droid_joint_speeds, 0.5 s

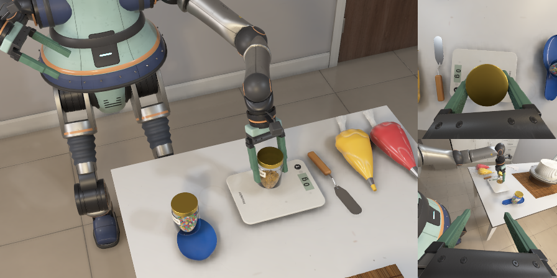R joints 44 63 -3 144 -72 74 6, 306 -122 312, 34 76 -55, 92 -40 2, 80. L joints 66 35 -48 66 -129 88 28, 630 318 95, 35 5 -94, 16 -99 1, 65. Torso joints 283. Camera 1558 -74 1182, -70 18 -69, 28 96 -4

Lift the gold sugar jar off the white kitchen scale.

[-0.01, 0.00, 0.01, 0.00, 0.00, 0.00, 0.00, 0.00, -0.02, -0.02, -0.02, 0.11, 0.00, 0.04, 0.06, 0.30, 0.000]
